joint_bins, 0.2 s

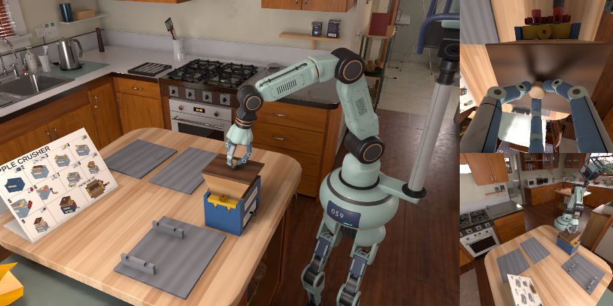R joints 35 14 92 -1 58 -108, 433 -312 1169, 13 -18 -98, 28 95 -14, 23, tips 0 -18 147, 18 10 146, -17 10 146. Torso joints 307. Base. Camera 1284 409 1845, -65 -57 -50, -65 76 -1

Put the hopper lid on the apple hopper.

128 127 128 128 129 128 15 128 128 128 128 128 128 128 128 128 128 128 128 128
